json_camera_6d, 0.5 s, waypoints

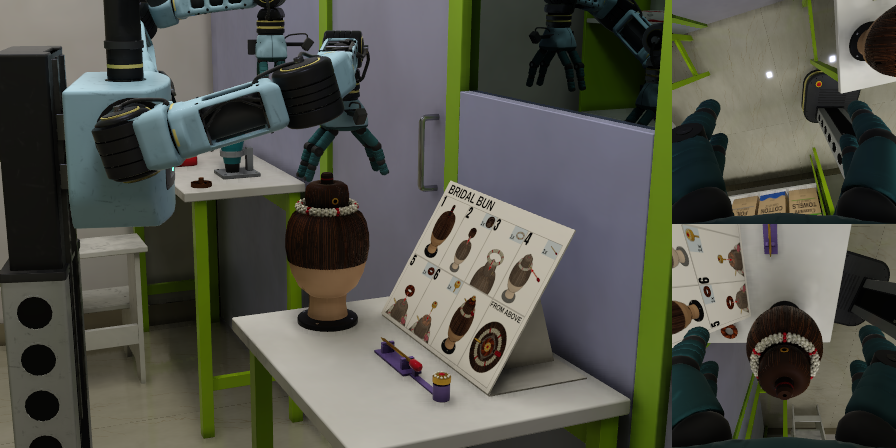R 13 -95 1775, 0 97 26, -93 10 -36, 112, tips 18 -74 127, 19 74 127, -19 74 126, -19 -74 126. L -138 -272 2088, 0 97 25, 14 24 -96, 112, tips 19 66 131, 19 -66 131, -19 -66 131, -19 66 131. Base. Camera 665, 0 -97 -25
{"right": {"position": [0.013, -0.095, 1.775], "rotation": [0.377, 0.236, -0.896, -0.926, 0.098, -0.364], "gripper": 0.112, "thumb": [0.018, -0.074, 0.127], "index": [0.019, 0.074, 0.127], "middle": [-0.019, 0.074, 0.126], "ring": [-0.019, -0.074, 0.126]}, "left": {"position": [-0.138, -0.272, 2.088], "rotation": [0.990, -0.033, 0.135, 0.139, 0.243, -0.960], "gripper": 0.112, "thumb": [0.019, 0.066, 0.131], "index": [0.019, -0.066, 0.131], "middle": [-0.019, -0.066, 0.131], "ring": [-0.019, 0.066, 0.131]}, "base": [0.000, 0.000, 0.000]}

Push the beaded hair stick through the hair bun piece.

{"right": {"position": [0.053, -0.024, 1.736], "rotation": [0.377, 0.236, -0.896, -0.926, 0.098, -0.364], "gripper": 0.086, "thumb": [0.018, -0.050, 0.131], "index": [0.019, 0.051, 0.131], "middle": [-0.019, 0.051, 0.131], "ring": [-0.019, -0.050, 0.131]}, "left": {"position": [-0.124, -0.259, 2.061], "rotation": [0.930, 0.038, 0.366, 0.361, 0.097, -0.928], "gripper": 0.072, "thumb": [0.019, 0.042, 0.131], "index": [0.019, -0.043, 0.131], "middle": [-0.019, -0.043, 0.131], "ring": [-0.019, 0.043, 0.131]}, "base": [0.000, 0.000, 0.000]}
